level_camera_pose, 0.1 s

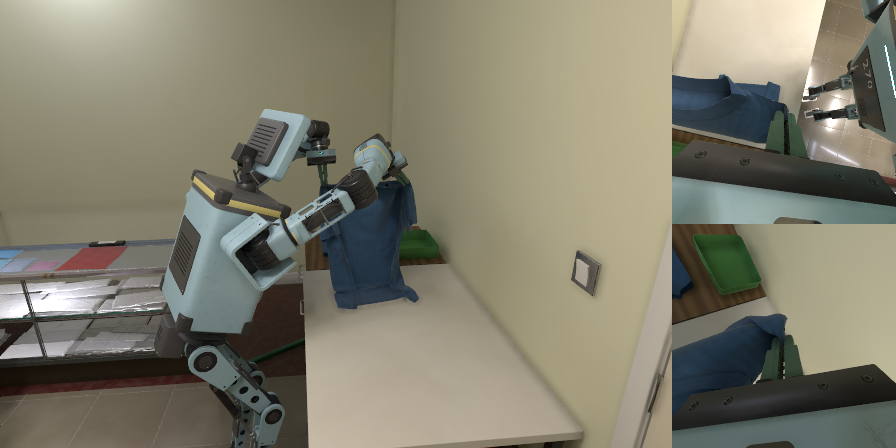R 261 416 1607, 60 73 34, 80 -58 -15, 4. L -52 407 1586, 11 89 -44, -99 6 -12, 3. Base. Camera 875, 0 34 94, 100 1 0
R565604652560573534580442485004 L487602646511589456401506488003 B500500500

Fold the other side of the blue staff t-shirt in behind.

R565593652565567535575437481003 L487592647513586451401507487002
